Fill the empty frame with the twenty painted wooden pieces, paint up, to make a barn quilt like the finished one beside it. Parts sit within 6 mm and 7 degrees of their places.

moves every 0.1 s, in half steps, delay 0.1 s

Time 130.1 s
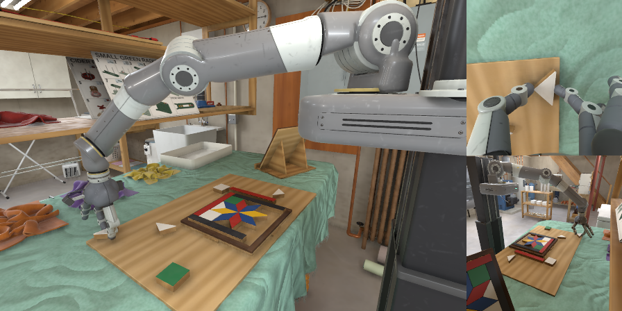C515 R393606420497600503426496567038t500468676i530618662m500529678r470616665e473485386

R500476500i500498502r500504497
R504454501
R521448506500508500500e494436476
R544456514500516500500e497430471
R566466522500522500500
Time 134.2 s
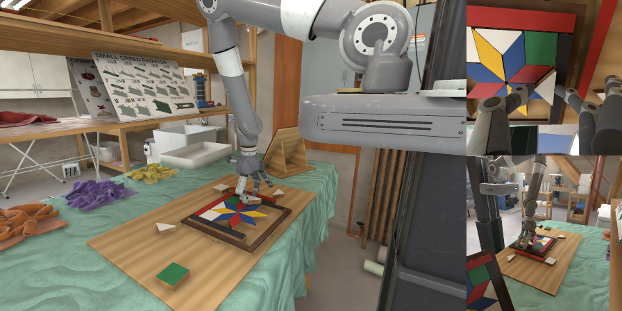C515 R513598461503600503558496581038t500468676i530615665m500529678r470620662e490439424

R500506500500500500500
R500506500
R500504500
hold
hold
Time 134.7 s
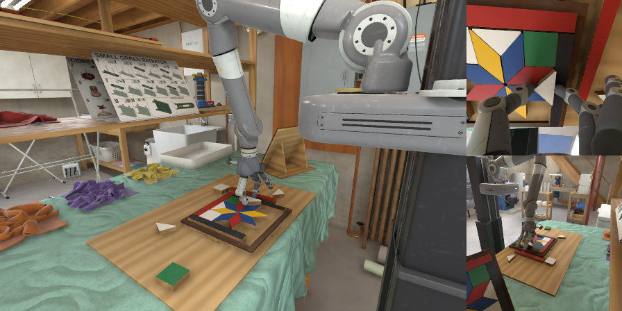C515 R513600461503600503558496581038t500468676i530615665m500529678r470620662e490440425

Rt500501500
R500498500m500499500
R500496500t500499500m500501500
R500494500t500498500m500502500
R500488500t500497500m500502500
R501482503t500504499i500509493m500493498r500505496
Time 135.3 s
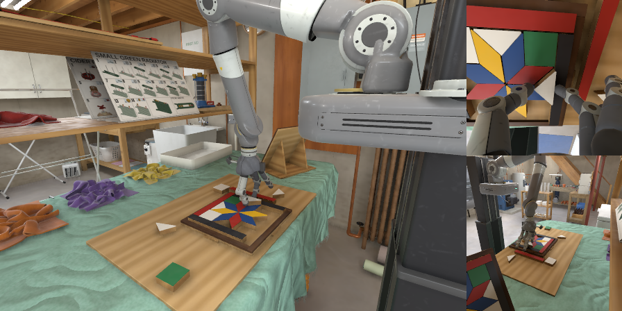C515 R513598461503600503558496581041t500466676i530615665m500531678r470620662e490439424

R503482519t500513497i500504497m500480494r500502498
R508488538t500503500i500508493m500497500r500505496
R512494561501502498500t500505499i500502498m500494499r500503497
R514496579503502499500t500498501i500504496m500508503r500505496
R514500583i500502498r500505496
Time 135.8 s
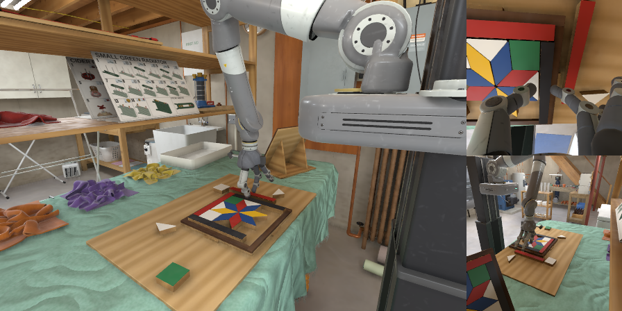C515 R515595472503600504559495581025t500473675i530623658m500521676r470621660e492438427

R516502584503502499500r500504496
R514506572t500499501r500501499
R509510558r500501499
R506512539r500503497
R504510523503500499500r500503497
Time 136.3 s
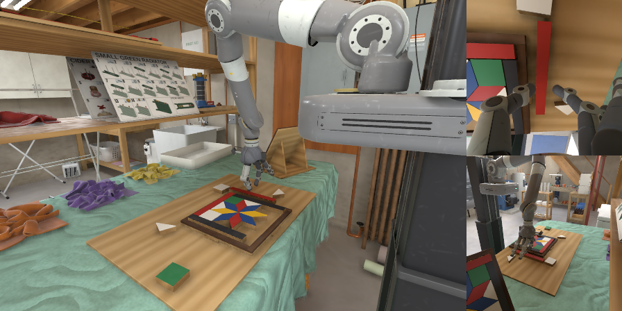C515 R518597491504600505559494580032t500471676i530624657m500526678r470623659e495446436

R501510509
R499510502
hold
hold
hold
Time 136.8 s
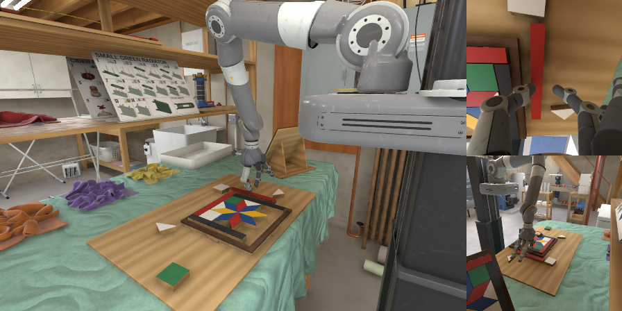C515 R518599493504600506559493580032t500471676i530624657m500526678r470622659e495449437

hold
R500510500
R502518501
R502516501
R498508499
R500504500
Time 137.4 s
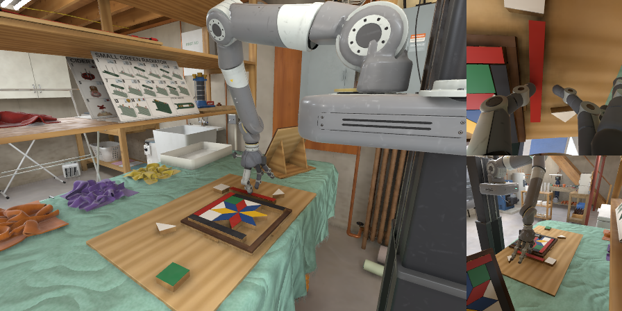C515 R519602493504600506559493580032t500471676i530624657m500526678r470622659e495451438

R503502503
R509500510
R511498515
R508494512
R503488503
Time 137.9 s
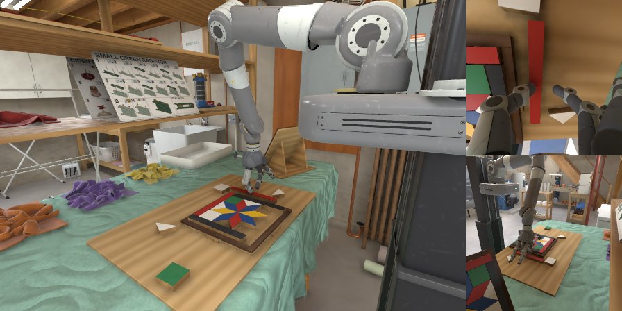C515 R520602496504600506559493580032t500471676i530624657m500526678r470622659e496451440

R495488491499500502500
R488492482497500501500
R489496485497500501500
R491498490e493500491
hold
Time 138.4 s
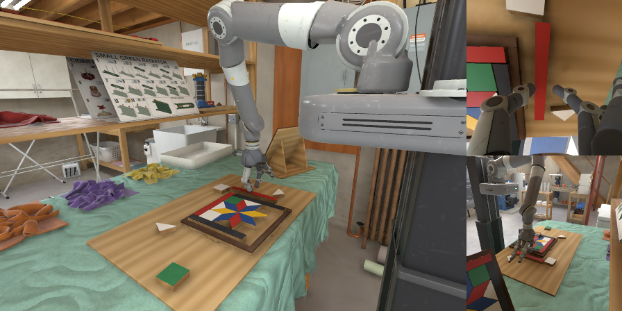C515 R519600493503600505560494580032t500471676i530624657m500527678r470622659e496449439

R499504497
hold
hold
hold
R498514499
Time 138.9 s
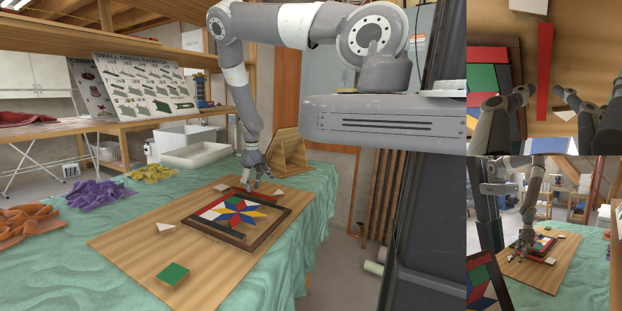C515 R518601492503600504559495580032t500471676i530624657m500527678r470622659e495450438

R499528497t500505500m500496500r500502498
R499528497m500495500
R500520500t500505500m500495500
R502510501t500505500m500495500r500503497
Rt500501499m500498499
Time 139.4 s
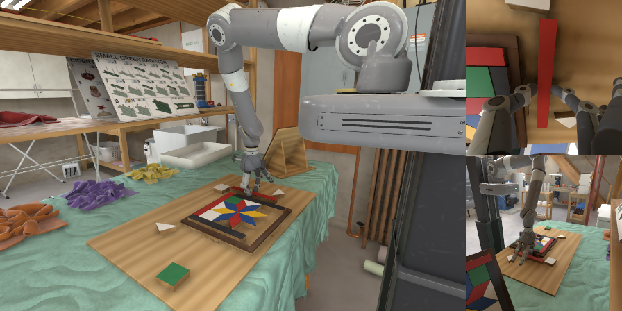C515 R518606492503600504559495580025t500475676i530624657m500523678r470621660e495454440

Rt500503499i500496504m500496499r500501499
Ri500494505m500496498r500499501
Rt500504499i500493506m500495498r500498502
Ri500493505r500498502
Ri500493505m500495499
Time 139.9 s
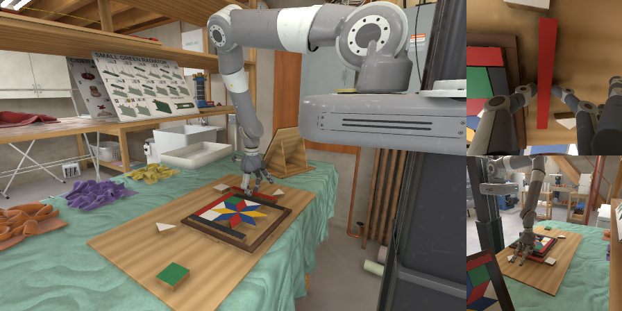C515 R518606492503600504559495580023t500476676i530619661m500522678r470619662e495454440

Ri500493505r500498501
hold
hold
R500478500
R499456497500498500500
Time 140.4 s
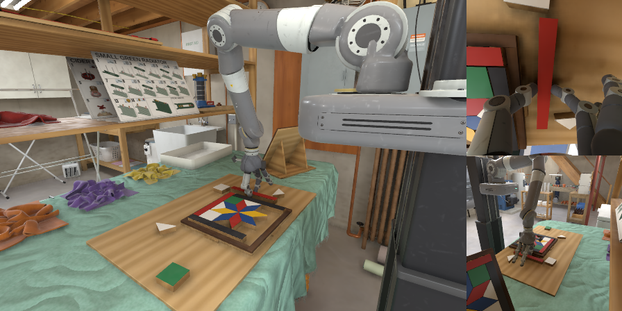C515 R518606492503600504559495580023t500476676i530611667m500523678r470612668e495453439

R500448489500492500500
R502454475500484500500
R502466462500474500500
R504480452498468499500
R506492447498466499500
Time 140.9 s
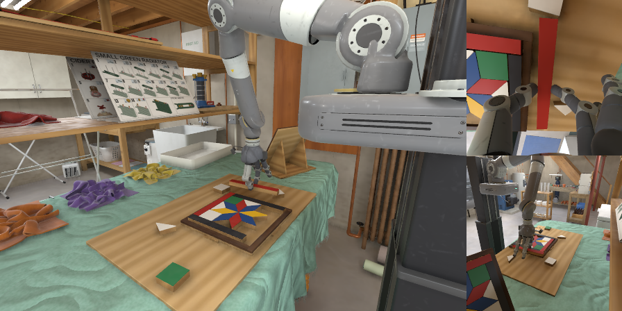C515 R518594486502600505546494589023t500476676i530611668m500523678r470611668e498439436

R505498446500464500500e518470503
R505500446498464499500e519474506
R505500446498464499500e522476509
R504500448498464499500e517480505
R504500448498464499500e500488489
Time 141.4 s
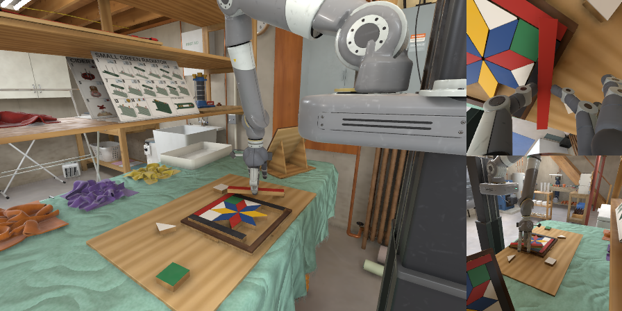C515 R519594472501600505517495598023t500476676i530611668m500523678r470611668e503432437

R505500446499464502500e477500471
R504500443499464502500e463506457
R505500446500464500500e459510451
R504500448500464500500e458514449
R504500448500464500500e461516448
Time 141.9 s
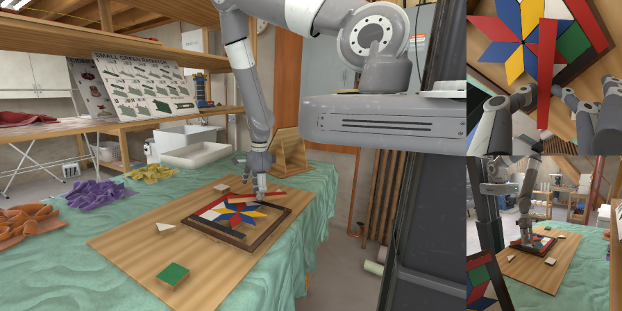C515 R520594457499600505482495598023t500476676i530611668m500523678r470611668e497432429

R504500448500464500500e463516448
R505500446500464500500e465516447
R505500446498464499500e469518444
R506500447498464499500e471518443
R504500448500464500500e473518444
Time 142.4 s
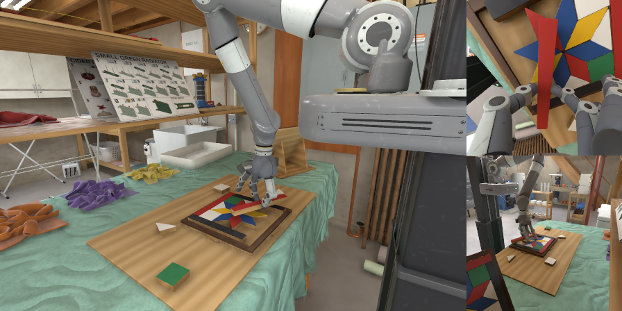C515 R521594441497600504446495584023t500476676i530611668m500523678r470611668e485438410

R504502448500464500500e474520442
R503502449500464500500e476522441
R505504455500470500500e482520449
R504506463500476500500e486518460
R503506477500484500500e490516472
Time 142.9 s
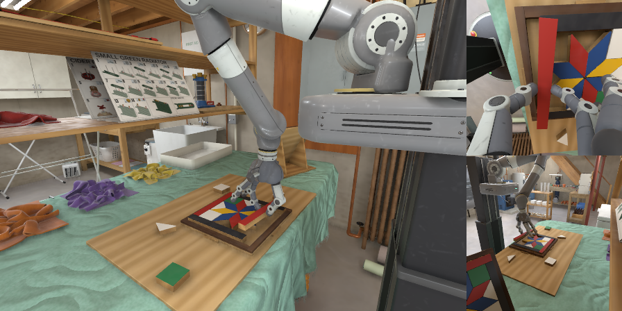C515 R522594428496600503424495564023t500476676i530611668m500523678r470611668e479443397

R501506487500492500500e493512484
R500508494500496500500e497512497
R501510498
R500510500
R500506500
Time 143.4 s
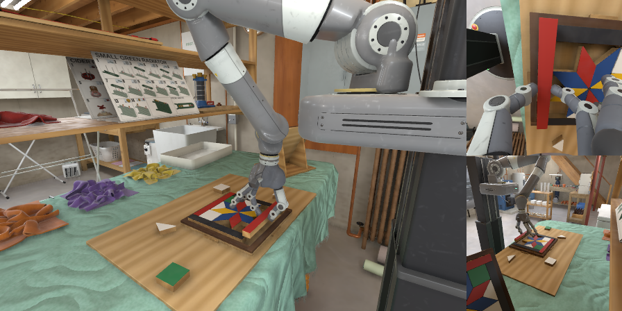C515 R523597425496600503418495557023t500476676i530611668m500523678r470611668e477447393

R500502500
hold
hold
R500504500
R500508500
R500516500
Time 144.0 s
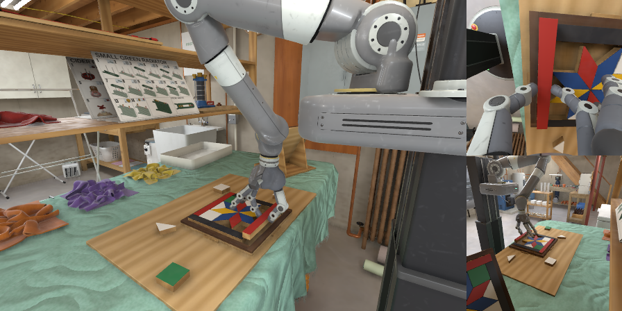C515 R523598425496600503418495558023t500476676i530611668m500523678r470611668e477448393

R501520498
R501518498
R500512500
hold
R500502500500502500500
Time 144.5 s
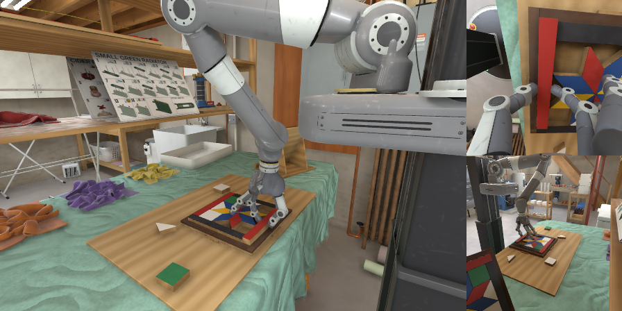C515 R523602425496600503418495558023t500476676i530611668m500523678r470611668e475454392

hold
hold
hold
R502482501
R500466500
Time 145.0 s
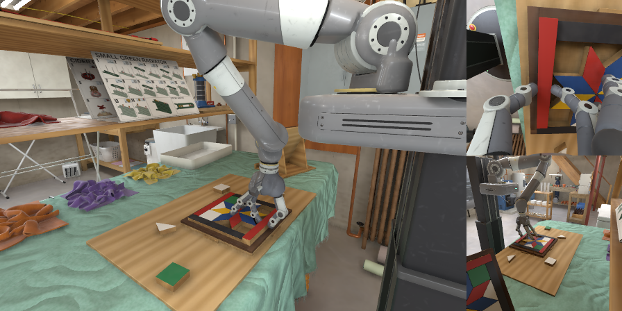C515 R523602425496600503419495558023t500476676i530611668m500523678r470611668e475454393

R498466499505498498500
R497476497509498495500
R497492497506500496500e500488472
R500504500e499504493
R501508503e496510499
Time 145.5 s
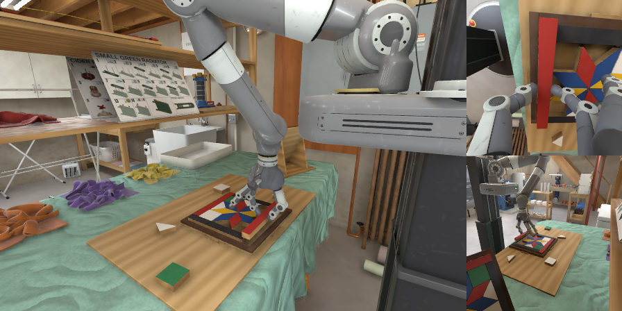C515 R522596424498600507418494558023t500476676i530611668m500523678r470611668e477446386

R500508500e497506503
hold
hold
hold
R500502500497500503500
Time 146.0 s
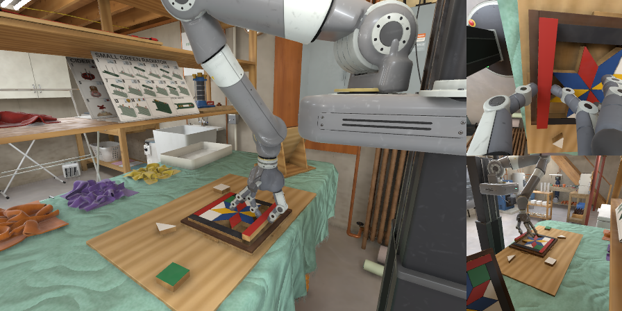C515 R522597424498600507418494558023t500476676i530611668m500523678r470611668e476448387

R500504500496500505500
R501514503497500503500
R502522501
R501520498
R500512500
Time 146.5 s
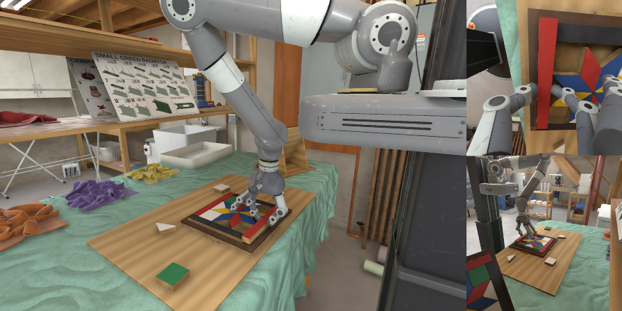C515 R522601424496600505419494558023t500476676i530611668m500523678r470611668e475452390

R500506500
hold
R500500500500502500500
hold
hold
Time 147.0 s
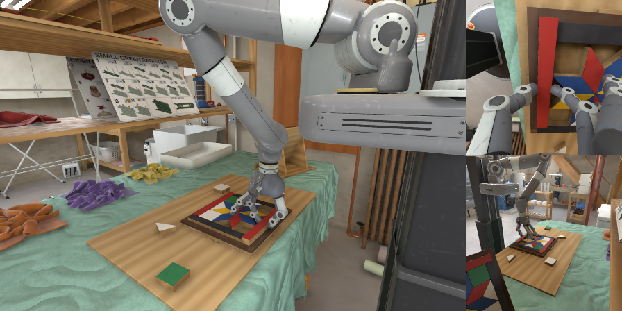C515 R522602424496600505419494558023t500476676i530611668m500523678r470611668e475454390

hold
R501500503t500502500r500504497
R501498503t500501500m500498500r500502499
Rt500499500m500501500r500501500
R500496500t500498500m500503500
R500492500t500497500m500503500
